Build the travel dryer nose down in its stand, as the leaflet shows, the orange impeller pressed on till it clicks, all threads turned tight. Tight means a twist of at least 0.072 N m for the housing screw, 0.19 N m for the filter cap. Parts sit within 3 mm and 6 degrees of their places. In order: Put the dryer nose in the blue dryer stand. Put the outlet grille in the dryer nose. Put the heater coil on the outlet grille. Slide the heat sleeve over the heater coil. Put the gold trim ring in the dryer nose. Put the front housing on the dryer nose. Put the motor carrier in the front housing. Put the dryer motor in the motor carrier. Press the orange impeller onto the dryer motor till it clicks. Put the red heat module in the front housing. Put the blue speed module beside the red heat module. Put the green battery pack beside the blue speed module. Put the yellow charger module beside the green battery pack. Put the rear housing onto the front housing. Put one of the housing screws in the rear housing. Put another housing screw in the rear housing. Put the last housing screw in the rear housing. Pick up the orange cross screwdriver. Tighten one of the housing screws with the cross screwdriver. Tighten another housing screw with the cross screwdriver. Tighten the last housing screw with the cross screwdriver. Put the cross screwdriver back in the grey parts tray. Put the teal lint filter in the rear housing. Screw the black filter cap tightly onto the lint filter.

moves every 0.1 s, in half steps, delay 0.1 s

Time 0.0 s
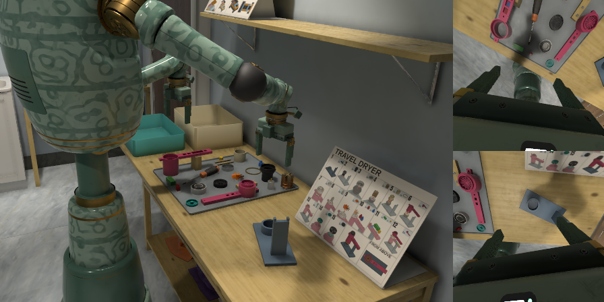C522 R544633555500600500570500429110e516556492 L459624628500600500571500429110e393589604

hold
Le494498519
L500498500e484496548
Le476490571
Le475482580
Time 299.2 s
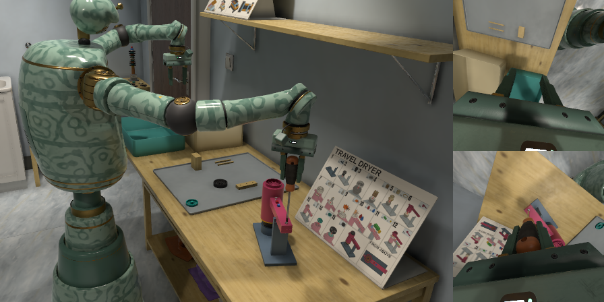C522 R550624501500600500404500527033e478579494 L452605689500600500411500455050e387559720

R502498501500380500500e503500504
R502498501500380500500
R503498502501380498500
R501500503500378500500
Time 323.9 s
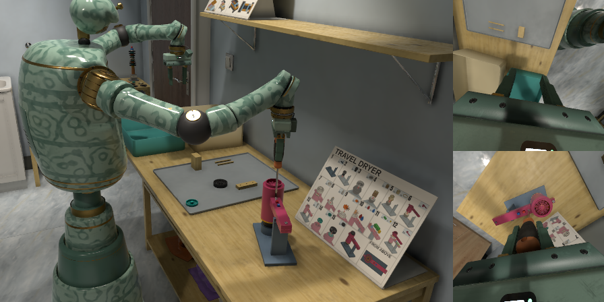C522 R545623537500600500493500600033e484589505 L452605689500600500411500455050e387559720

R499508497500428500500
R500514500
R499512502500504500500
R497508501500522500500
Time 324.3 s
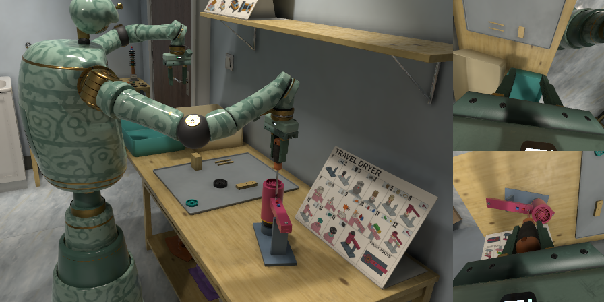C522 R545624537500600501453500588033e484593506 L452605689500600500411500455050e387559720

R499508502500558500500
R501508503501596503500
R501508503501616503500
R501508503499622502500
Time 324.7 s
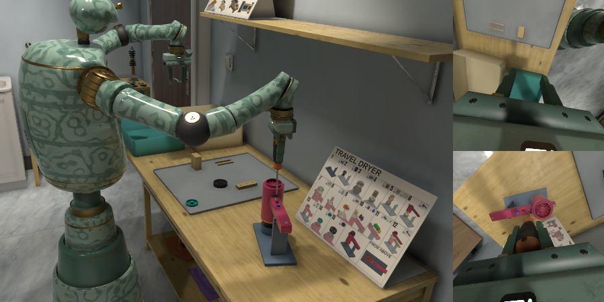C522 R545624538501600500509500600033e484590505 L452605689500600500411500455050e387559720

R501508503500622500500
R502508501500622500500
R502508501499620502500
R504508500501622503500
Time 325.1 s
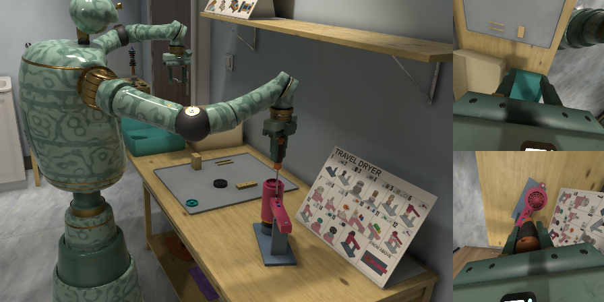C522 R545625539501600500575499566033e484587504 L452605689500600500411500455050e387559720

R503508499501622503500
R504508497499622502500
R504508497499622502500
R502508497499622502500
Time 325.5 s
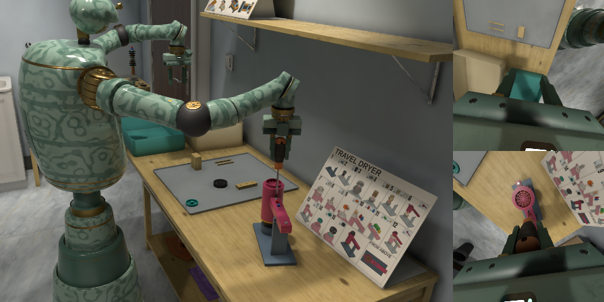C522 R546625539501600500597499476033e484583504 L452605689500600500411500455050e387559720

R501508494501620503500
R501508494501622503500
R501508494501622503500
R500508496499622502500
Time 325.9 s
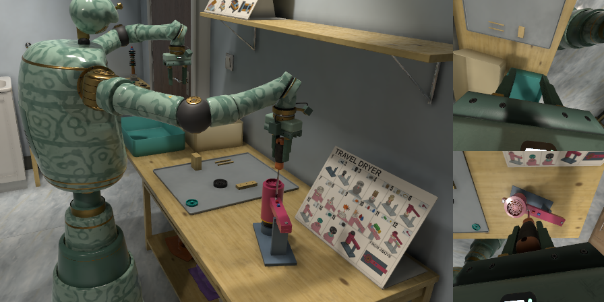C522 R547625538501600500546500411033e484580504 L452605689500600500411500455050e387559720

R498508495499622502500
R498508495501622503500
R497508494502620501500
R497508494502622501500
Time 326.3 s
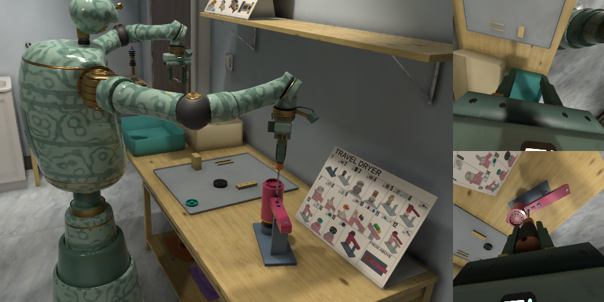C522 R547625537500600500473500404033e484578503 L452605689500600500411500455050e387559720

R496508495502622501500
R496508495501614503500
R497508498501574503500
R498508499501532503500
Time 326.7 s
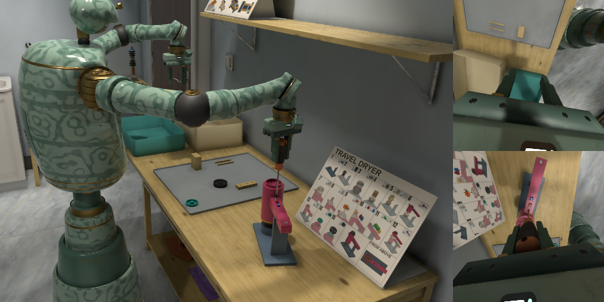C522 R547625537500600500412500453033e484576502 L452605689500600500411500455050e387559720

hold
hold
R498500499500504500500
R498492499500498500500
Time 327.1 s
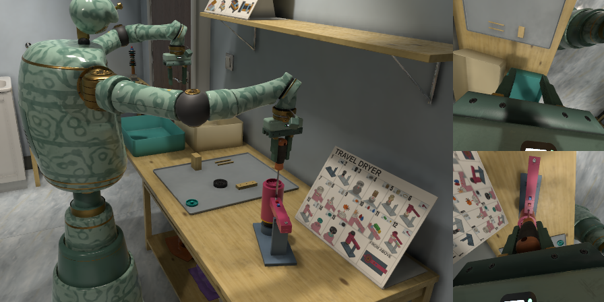C522 R547625537500600500409500458033e484576502 L452605689500600500411500455050e387559720

R500490500502456501500
R502492501500410500500
R501498503500384500500
R501498503500380500500
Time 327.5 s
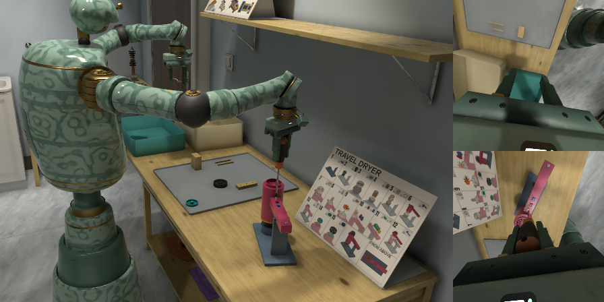C522 R547623537500600500434500425033e484576502 L452605689500600500411500455050e387559720

R501500503500380500500
R501500503498380499500
R498498503498378499500
R497498505500378500500
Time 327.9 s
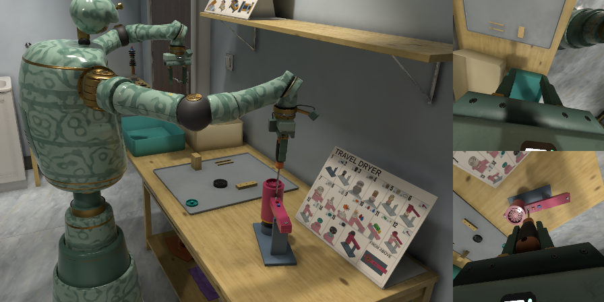C522 R547624537500600500515500401033e484579503 L452605689500600500411500455050e387559720

R497500505500380500500
R496500503500380500500
R495498502498378499500
R495498502498378499500
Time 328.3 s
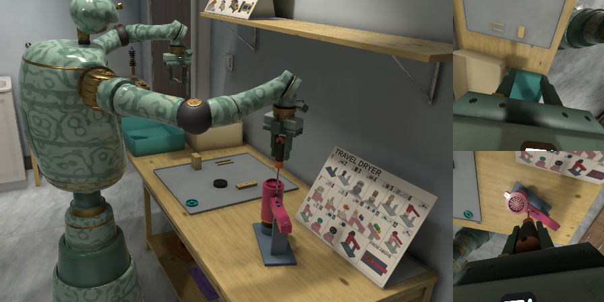C522 R546624538500600500591500458033e484583504 L452605689500600500411500455050e387559720

R495498502500380500500
R496500500500380500500
R495500497500380500500
R495498497500380500500
